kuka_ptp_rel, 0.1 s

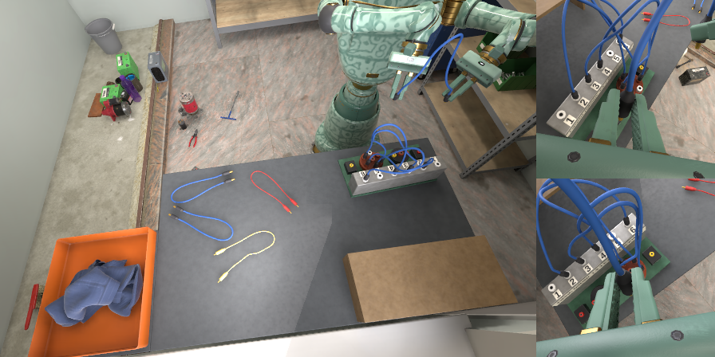R joints 123 7 -86 73 -143 116 35, 601 -25 353, 58 -11 -81, -18 -98 0, 14. L joints 113 45 -79 93 -99 75 -20, 590 136 353, 48 -57 -67, -77 -64 0, 14. Torso joints 312. Base. Camera 1276 -300 1028, -44 -13 -89, -14 99 -7

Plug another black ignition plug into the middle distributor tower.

R: GRIP(0.0)
L: GRIP(0.4)
